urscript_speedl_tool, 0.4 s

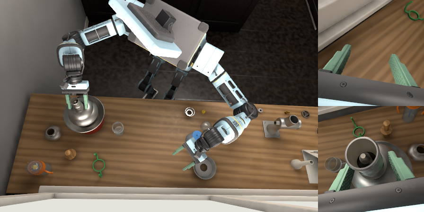R -304 959 355, 3 72 -70, -100 1 -3, 65. L 193 1029 114, -62 66 -42, -56 -1 83, 75. Base. Camera 2013, 8 93 36, 100 -9 0

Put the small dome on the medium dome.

speedl(in_tool([0.002, 0.000, -0.002, 0.00, 0.00, 0.00]), a=5) # right
rq_move(92) # right
speedl(in_tool([0.000, 0.000, 0.000, 0.00, 0.00, 0.00]), a=5) # left
rq_move(81) # left
set_base([0.000, 0.000, 0.000])
